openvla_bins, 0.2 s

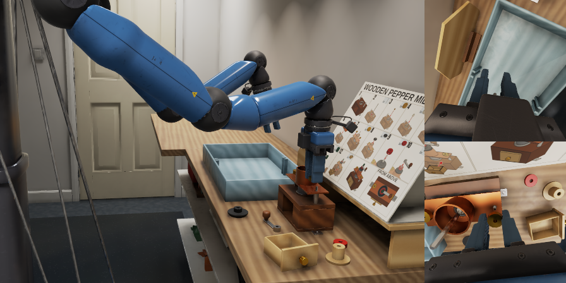R 265 89 1188, -2 97 23, 25 23 -94, 26. L 199 -47 1525, 27 94 20, -89 33 -33, 25. Base. Camera 505, 2 -97 -23

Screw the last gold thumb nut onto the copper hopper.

130 130 129 128 128 128 0 128 128 128 128 128 128 69 128 128 128
